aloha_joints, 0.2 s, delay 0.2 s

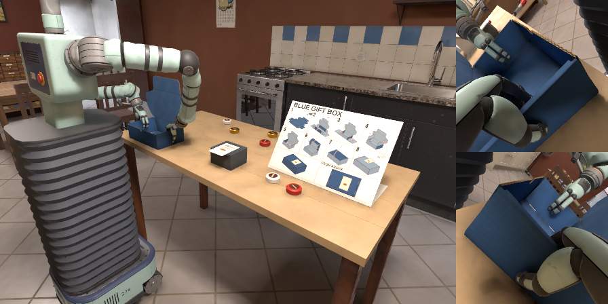R joints 80 48 -125 92 9 24 42, 390 -135 26, 0 14 -99, -2 99 14, 4, tips 14 30 104, 19 46 105, 4 47 105. L joints 27 36 -41 101 90 -82 -21, 377 105 45, -1 6 -100, -3 100 6, 19, tips 13 -27 103, 18 -58 105, 4 -58 105. Torso joints 328. Base. Camera -392 -1217 545, 68 61 -41, 67 -74 1
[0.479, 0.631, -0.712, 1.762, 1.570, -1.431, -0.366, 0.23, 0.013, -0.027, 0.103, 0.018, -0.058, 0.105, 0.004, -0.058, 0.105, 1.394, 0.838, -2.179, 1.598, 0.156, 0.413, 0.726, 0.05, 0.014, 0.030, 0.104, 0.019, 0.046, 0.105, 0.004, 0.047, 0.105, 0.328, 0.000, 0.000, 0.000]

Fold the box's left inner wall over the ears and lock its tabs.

[0.477, 0.634, -0.712, 1.759, 1.565, -1.431, -0.371, 0.03, 0.015, -0.043, 0.097, 0.017, -0.043, 0.101, 0.004, -0.051, 0.103, 1.392, 0.837, -2.179, 1.595, 0.154, 0.416, 0.725, 0.00, 0.015, 0.046, 0.098, 0.017, 0.033, 0.100, 0.004, 0.042, 0.103, 0.328, 0.000, 0.000, 0.000]
